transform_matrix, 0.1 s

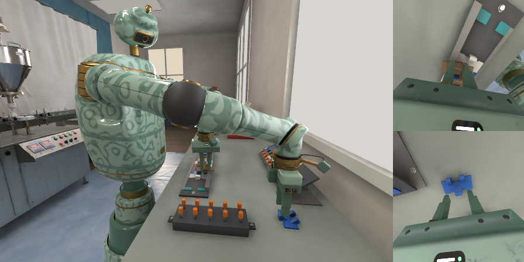R 579 -251 43, 1 1 -100, -4 -100 -1, 42. L 341 -25 52, -1 0 -100, -98 -19 1, 19. Base. Camera 403 -741 365, -13 97 -21, 99 13 -2
right matrix: 0.999 -0.044 0.010 0.579 -0.044 -0.999 0.009 -0.251 0.009 -0.009 -1.000 0.043; gripper: 0.042
left matrix: 0.187 -0.982 -0.007 0.341 -0.982 -0.187 0.002 -0.025 -0.003 0.006 -1.000 0.052; gripper: 0.019
base: 0.000 0.000 0.000

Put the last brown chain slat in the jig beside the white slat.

right matrix: 0.999 -0.044 0.010 0.579 -0.044 -0.999 0.009 -0.250 0.010 -0.009 -1.000 0.043
left matrix: 0.008 -1.000 -0.007 0.317 -1.000 -0.008 -0.004 -0.074 0.004 0.007 -1.000 0.053; gripper: 0.011
